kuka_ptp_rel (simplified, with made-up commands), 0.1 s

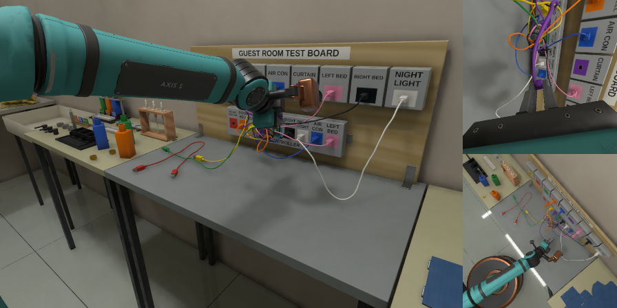R joints -13 -9 113 29 23 42, 714 193 220, 75 37 -55, 39 44 81, 14. Camera 208 -393 446, 47 79 -39, 85 -53 -5

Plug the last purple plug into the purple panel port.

PTP_REL {A1 0.45, A2 0.38, A3 0.24, A4 10.36, A5 -0.25, A6 -10.20}
GRIP(0.0)
